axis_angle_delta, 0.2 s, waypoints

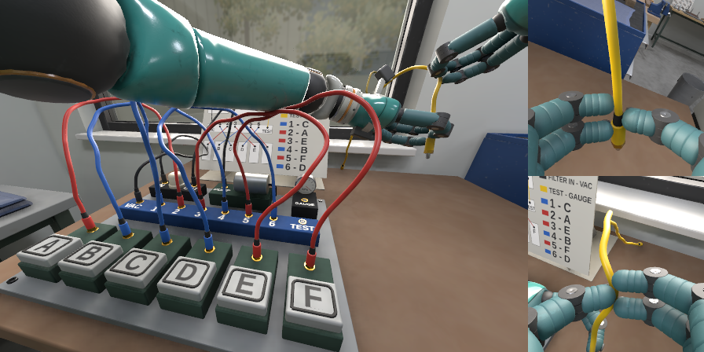R 558 -309 292, 77 24 -59, 28 -96 -1, 0, tips 0 -9 130, 12 5 131, -12 5 131. L 508 -293 196, -14 -94 -30, -95 5 30, 5, tips 0 13 131, 12 -9 132, -12 -9 131. Base. Head 0 23. Camera 201 0 251, 92 0 -39, 0 -100 0

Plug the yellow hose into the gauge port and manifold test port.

right position: 0.0 0.0 0.0; gripper: 0.0; thumb: 0.0 0.7 -0.5; index: 0.0 -0.6 -0.4; middle: 0.0 -0.6 -0.3
left position: 0.0 0.0 0.0; gripper: 0.4; thumb: 0.0 0.1 -0.1; index: 0.0 0.7 -0.1; middle: 0.0 -0.1 -0.1
